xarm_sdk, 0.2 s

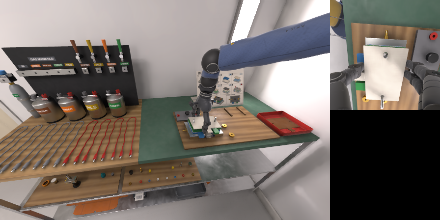R 678 3 88, 1 -2 -100, 88 47 0, 103, tips 0 -65 177, 15 60 178, -15 61 178. Base. Camera 139 27 540, 76 28 -59, 35 -94 0
arm.set_servo_cartesian([678.2, 3.0, 88.1, -179.9, 1.2, 118.1])
arm.set_gripper_position(572)
arm.move_thumb(0.0, -64.6, 176.6)
arm.move_index(15.2, 60.4, 178.0)
arm.move_middle(-15.2, 60.5, 178.2)
base.move(0.0, 0.0, 0.0)

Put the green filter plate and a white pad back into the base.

arm.set_servo_cartesian([677.5, 3.5, 109.0, -179.9, 1.3, 118.1])
arm.set_gripper_position(616)
arm.move_thumb(0.0, -68.6, 176.6)
arm.move_index(15.2, 65.4, 178.0)
arm.move_middle(-15.2, 65.5, 178.2)
